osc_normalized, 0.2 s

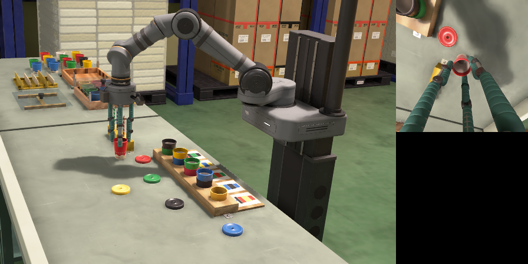R 591 -141 71, 0 0 -100, 35 94 0, 47. Base. Camera 1111 1427 706, -44 -83 -34, -89 44 6

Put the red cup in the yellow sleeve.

[-0.045, 0.123, 0.092, 0.000, 0.000, 0.000, 0.31, 0.000, 0.000, 0.000]
